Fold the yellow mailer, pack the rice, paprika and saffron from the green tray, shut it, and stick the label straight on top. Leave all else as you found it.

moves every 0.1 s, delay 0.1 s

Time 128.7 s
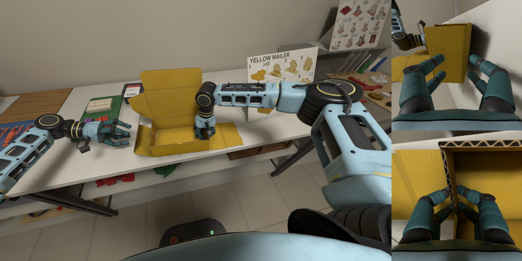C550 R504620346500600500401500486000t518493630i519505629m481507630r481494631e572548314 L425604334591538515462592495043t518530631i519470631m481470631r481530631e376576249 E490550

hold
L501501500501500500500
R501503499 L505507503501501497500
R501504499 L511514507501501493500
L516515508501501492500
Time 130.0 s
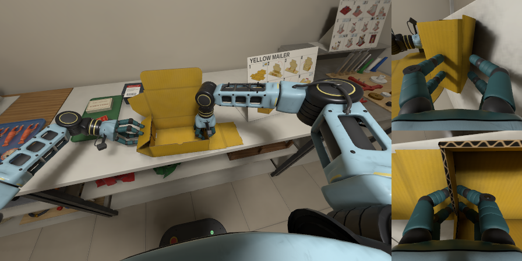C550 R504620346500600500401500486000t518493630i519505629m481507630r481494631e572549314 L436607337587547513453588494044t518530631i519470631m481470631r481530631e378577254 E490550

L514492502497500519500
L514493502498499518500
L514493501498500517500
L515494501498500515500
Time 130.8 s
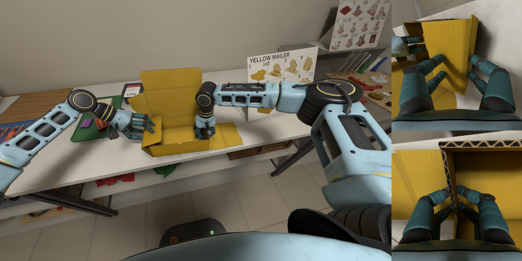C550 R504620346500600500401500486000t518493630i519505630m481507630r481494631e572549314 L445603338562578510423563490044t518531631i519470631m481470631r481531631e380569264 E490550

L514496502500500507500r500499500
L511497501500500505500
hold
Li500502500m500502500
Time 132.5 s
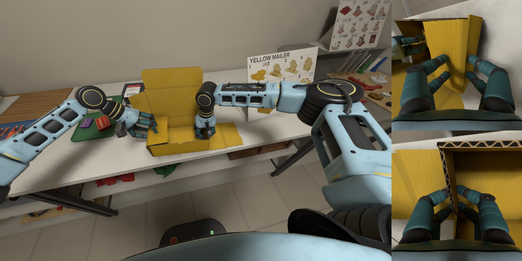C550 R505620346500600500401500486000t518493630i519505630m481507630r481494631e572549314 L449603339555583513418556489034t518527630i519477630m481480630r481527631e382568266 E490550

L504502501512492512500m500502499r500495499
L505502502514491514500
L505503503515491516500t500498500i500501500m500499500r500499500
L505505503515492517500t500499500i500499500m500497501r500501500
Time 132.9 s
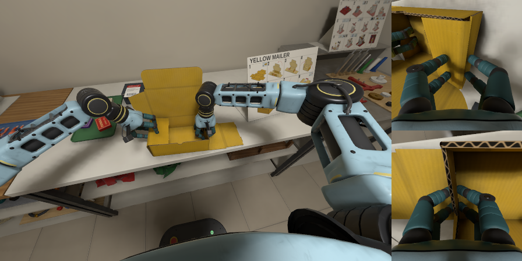C550 R504620347500600501401500486000t518493630i519505630m481507630r481494631e572549314 L449604340538587532411544488032t518526630i519478630m481481629r481523630e380565265 E490550

L505506504515493518500t500500501i500498500m500496501r500503500
L504507503515494519500i500498501m500496501
L504507503514495519500
L503507504515496519500t500497499i500502500m500501500r500498500
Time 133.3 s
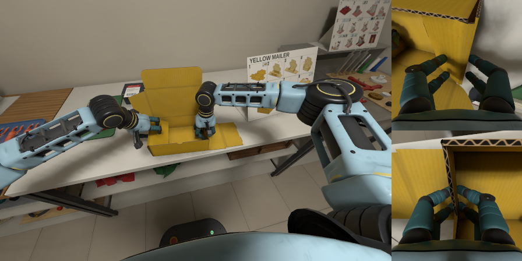C550 R504620347500600500401500486000t518493630i519505630m481507630r481494631e572549314 L450605342517586548404526487036t518527631i519475630m481477630r481526630e381565267 E490550

L502508504516496518500t500498499
Rt500518490r501535473 L501508504517497517500t500496499i500505500m500504500r500495500
L500509504517497517500m500502500r500497500
L499508503515498514500t500495499i500508499m500505499r500494499
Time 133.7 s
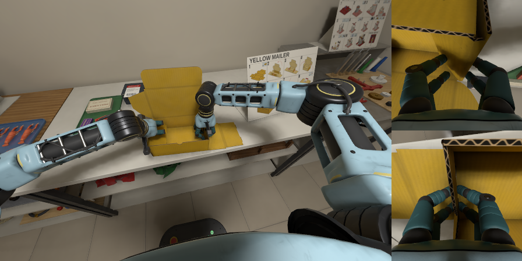C550 R504619347500600500401500486000t518493630i519505630m481507630r481494631e572549314 L450607343500578562401510487033t518525630i519476630m481480630r481524630e384566270 E490550

L496507502511499508500t500495499i500509498m500505498r500493498
L494506500506499504500t500494499i500511498m500508498r500490498
L493505499504500502500t500493499i500512497m500508498r500489497
R499504499 L494506500t500493499i500513497m500508498r500490498
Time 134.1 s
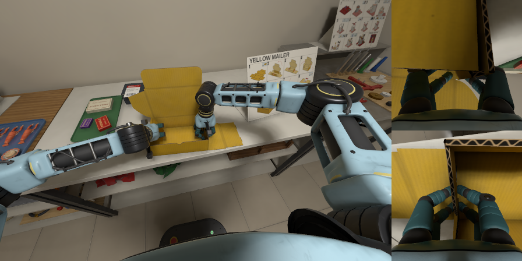C550 R504619347500600500401500486000t518493630i519505630m481507630r481494631e572549314 L448609344492570571401503486023t518520630i519480630m481485629r481518629e385568270 E490550

R500502499 L497509500
R500500499 L499509500t500499500i500507498m500501500r500498500
R500498499 Lt500502501i500502500m500498501r500501501
Lt500503501i500498501m500496502r500503501
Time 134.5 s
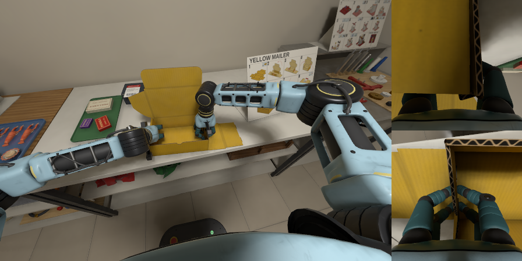C550 R504619346500600500401500486000t518493630i519506630m481507630r481494631e572548314 L448611344492568573401502486014t518516629i519486629m481489628r481514629e384569269 E490550

R499498499 Lt500503501i500497501m500495502r500503501
Li500497501r500503501
Lt500496499i500508497m500505498r500494498
Lt500488496i500520492m500517493r500482493
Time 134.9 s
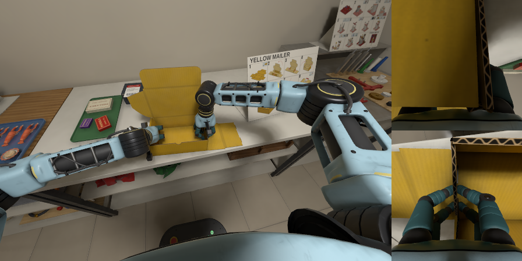C550 R504619346500600500401500486000t518493630i519506630m481507630r481494631e572548314 L448612344491568572401502486021t518519630i519482631m481485630r481518630e385570269 E490550

Lt500486495i500523490m500520491r500479491
Lt500487495i500521491m500517492r500480491
Lt500487495i500520491m500517492r500479491
Lt500487495i500515493m500519490r500480490
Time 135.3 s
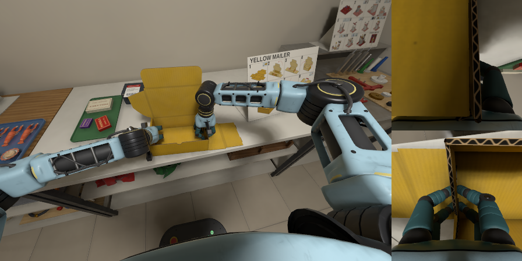C550 R504619346500600500401500486000t519493630i519506630m481507630r481494631e572548313 L448612344491568572401502486004t518513629i519493627m481492628r481512628e385570269 E490550

Lt500487494i500515492m500520489r500478489
R500499499 Lt500486494i500516491m500521488r500477488
Lt500485493i500517490m500522487r500477487
Li500518490m500523486r500476487
Lt500484492i500519489m500524485r500475485
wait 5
Rt500513494i501478487m501473482r501530479 L501502500t500489495i500513493m500518489r500481490
Rt500510496i501483491m501477486r501526483 L501505500t500492497i500508497m500514493r500485493
Rt500508497i501486493m501480489r501523486 L501507499t500494498i500505498m500511495r500489495
Rt500507498i501489495m501482491r501520488 L501509499t500496499i500502500m500508497r500491497
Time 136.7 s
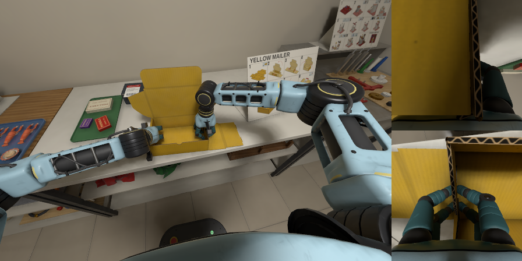C550 R504619346500600500401500486000t519492630i519506630m481507630r481494631e572548314 L448612344491568573401502486004t518513629i519493628m481492628r481512629e385570269 E490550

Rt500506498i501490496m501484492r501518490 L501512499t500497499i500501500m500507497r500493497
Ri501492496m501485492r501517491 L501514500i500499501m500506498r500494498
Rt500505498i501492497m501486493r501516492 L500513500t501497499m500505497r500495498
Ri501492496m501487493r501515492 L500514500t501498500i500503499m500503499
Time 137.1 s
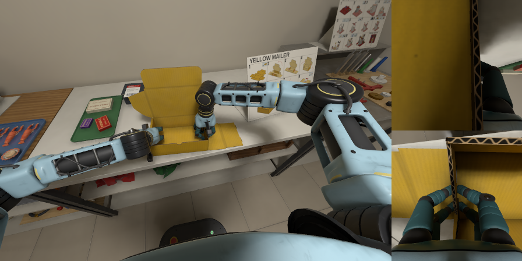C550 R504619346500600500401500486000t519492631i519506630m481507630r481494631e572548314 L448614344491568573401502486006t518514629i519491629m481491628r481512629e385571269 E490550

Ri501493497m501487494 L500514500i500503498r500495499
Rt500504498i501493497m501488494r501514493 Lr500496499
Ri501493497m501488494r501514493 Lt500498499i500502499m500503499
Ri501493497m501488494r501514493 Li500501499m500502499
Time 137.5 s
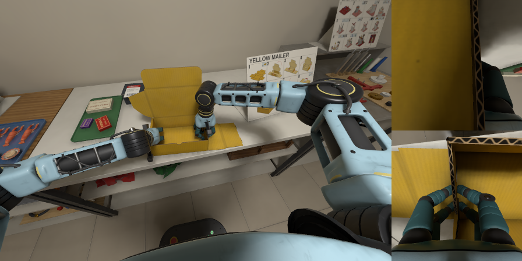C550 R504619347500600500401500486000t519492631i519507631m481508631r481494631e571549314 L448615344492570570401502486006t519514630i519492628m481491628r481513629e385571270 E490550

Ri501494497m501488494r501513493
Ri501494497m501488494
Ri501494497m501488494
Ri501494498m501488495r501513494 Lr500496499
Li500501500
hold
R499500501i501493497m501489495r501514494
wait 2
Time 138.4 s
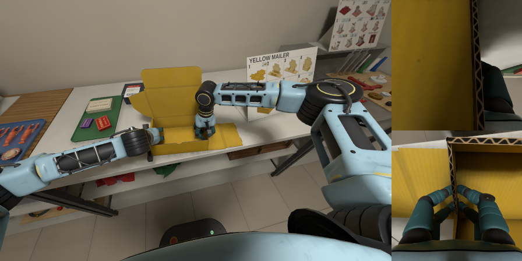C550 R504619347500600500401500486000t519491631i519507631m481508631r481493631e571548315 L448615344492571570401502486007t519515629i519492628m481491628r481513629e385571270 E490550

R500500501t500503499i501495498m501491496r501510495 L500507501504500500500t500496499i500504498m500505498r500493497
R501501501t500501500i500498500m500497499r500503499 L500506501504500499500t500489496i500514493m500515493r500482492
R502501501t500499500i500501500m500501500r500499500 Lt500482492i500523486m500524486r500473485
R503502501t500497500i500503500m500503500r500497500 L500505501t500482491m500524485
R503502501t500495500i500505500m500505500r500495500
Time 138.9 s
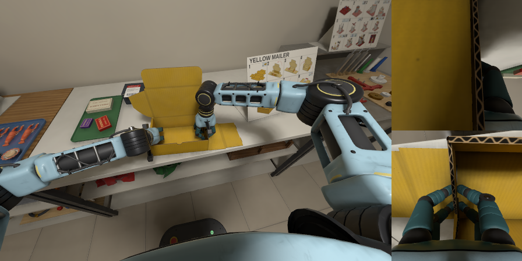C550 R505619347500600500401500486002t519490631i519508631m481509631r481492632e572549314 L448615344492572569401503486003t518513629i519494627m481492628r481512629e385571270 E490550

R503500501t500482500i500519500m500518500r500480499
R502487501t500485500i500517500m500516500r500482499 Lr500474485
R502473500t500490500r500487499
R501460500m500505500
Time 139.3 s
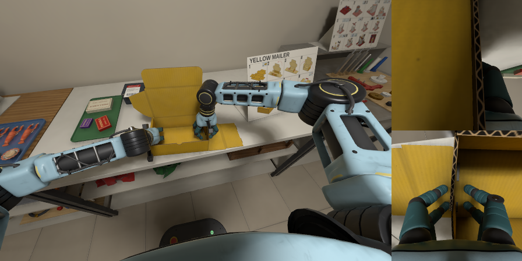C550 R505617347500600500401500486031t519475631i519522631m481523631r481476631e573548314 L448615344492572569401503486003t518513629i519494627m481492628r481512629e385571270 E490550

R501455499r500499500
R504456500500500502500e506481496
R509461501499500505500
R519473503498500511500
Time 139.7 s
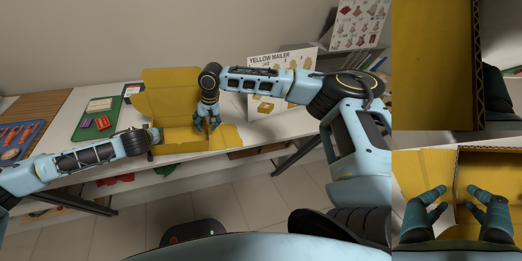C550 R507601347497600500401497486035t519474631i519526631m481526631r481474631e576541312 L448615344493571570401503486003t518513629i519494627m481492628r481512629e385571270 E490550

R528485504497499517500
R534493505496500521500
R537496505496500523500
R537497505496500523500
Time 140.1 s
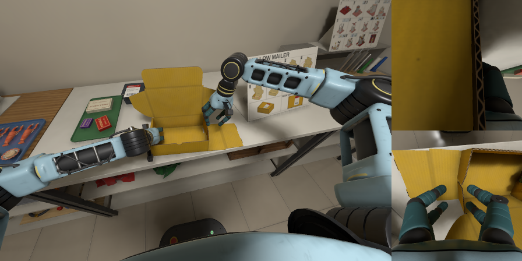C550 R515597348479598497403479486035t519474631i519526631m481526631r481474631e587543307 L448615344493571570401503486003t518513629i519494627m481492628r481512629e385571269 E490550

R537498505497500523500
R538501506497500523500
R539506506497500523500
R541512506497500523500
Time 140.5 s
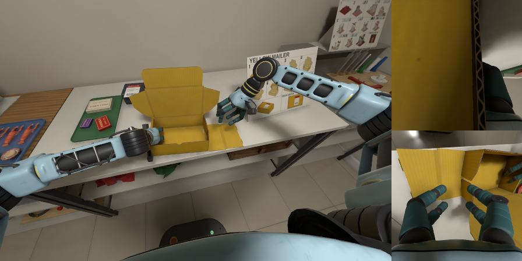C550 R527596350453588493413452487035t519474631i519526631m481526631r481474631e601549296 L448615344493571570401503487003t518513629i519494627m481492628r481512629e385571269 E490550

R542517506497500523500
R542521506496500523500
R540522506496500523500e507511489
R531527505497500522500
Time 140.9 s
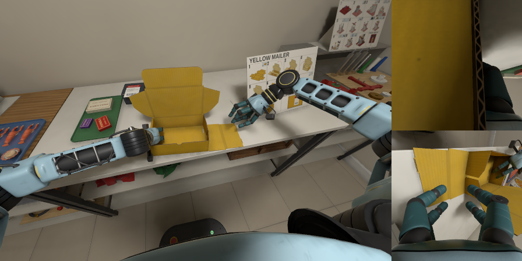C550 R542603352428569489432427490035t519474631i519526631m481526631r481474631e608555287 L448615344493571570401503487003t518513629i519494627m481492628r481512629e385571269 E490550

R521529503498500519500
R510523501498501513500
R504512500
hold
